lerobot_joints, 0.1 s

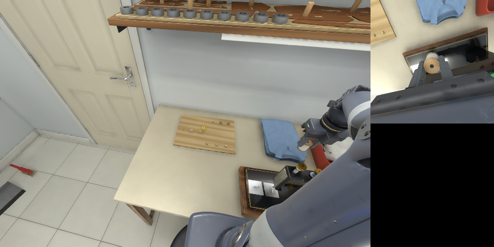R joints 32 20 89 4 66 -35, 428 -212 287, 10 1 -99, 3 -100 0, 30. Torso joints 542. Base. Camera 18 168 766, 65 13 -74, 20 -98 0
{"j1.pos": 31.8, "j2.pos": 20.2, "j3.pos": 89.2, "j4.pos": 3.8, "j5.pos": 65.7, "j6.pos": -35.0, "grip.pos": 27, "t1.pos": 542.0, "forward.pos": 0.0, "left.pos": 0.0, "turn_left.pos": 0.0}

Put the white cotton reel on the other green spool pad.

{"j1.pos": 38.4, "j2.pos": 19.8, "j3.pos": 85.5, "j4.pos": 3.9, "j5.pos": 70.3, "j6.pos": -41.3, "grip.pos": 22, "t1.pos": 542.0, "forward.pos": 0.0, "left.pos": 0.0, "turn_left.pos": 0.0}
